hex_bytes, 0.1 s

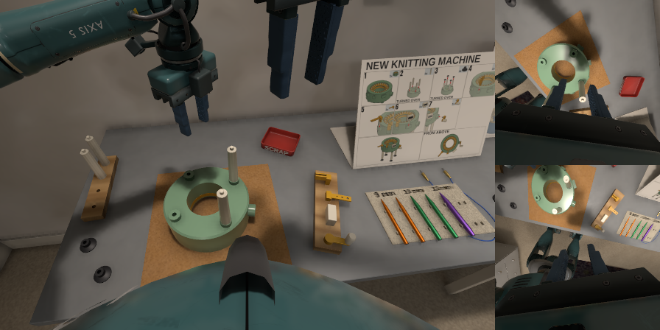R 53 128 233, 2 100 -2, 83 0 56, 38. L -104 300 374, -1 100 0, 56 1 83, 41. Base. Head 0 49. Camera 551, 0 75 66, 100 0 0

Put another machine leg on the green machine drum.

800800800800800800A7B91D7C18527FE7FA5D99FC800800800800800
